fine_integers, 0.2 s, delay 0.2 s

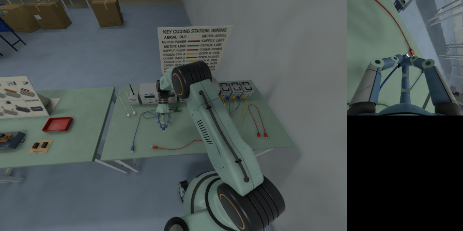R 401 190 108, -68 14 -72, -17 92 35, 6, tips 0 -14 146, 3 2 141, -12 8 147. Base. Head -11 56. Camera 39 196 767, 54 -11 -83, -19 -98 0
40066,19025,10784,3807,-23654,-3495,598,0,-1430,14608,314,189,14101,-1239,846,14652,0,0,0,-1962,9829

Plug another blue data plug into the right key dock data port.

41939,7953,11645,-1488,-24133,-5569,0,-50,-346,14061,345,245,14102,-237,-390,13954,5,3,1,-1959,9828
